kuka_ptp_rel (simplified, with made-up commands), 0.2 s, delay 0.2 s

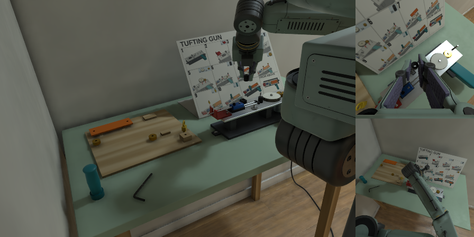R joints 97 107 -68 131 79 -91 -95, 616 -261 178, 41 -46 -79, -76 -65 -1, 15. Torso joints 593. Base. Camera 58 382 457, 75 -48 -46, -58 -81 -9

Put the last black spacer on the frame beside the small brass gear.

PTP_REL {A1 2.15, A2 -0.36, A3 -2.59, A4 -3.86, A5 -2.11, A6 -0.77, A7 1.34}
GRIP(0.0)
SET_torso({t1 -1.3})
